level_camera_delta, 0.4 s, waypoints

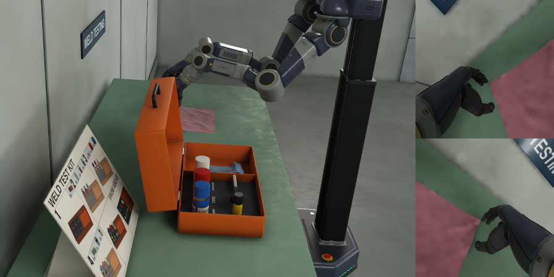R -101 749 2241, -8 100 0, -100 -8 5, 53, tips 15 13 125, 24 81 126, 6 81 125, -10 40 66, -22 39 59. L -110 747 2003, -8 100 0, 100 8 -4, 52, tips 15 -13 124, 23 -80 125, 7 -80 126, -10 -40 66, -21 -39 60. Base. Camera 837, 3 40 92, 100 -7 0

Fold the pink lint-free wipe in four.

R558507492500500491499t500500500i500500500m500501500r500500500l500500500 L557508500500501491500t500500500i501500500m500500500r500500500l500500499 B500500500
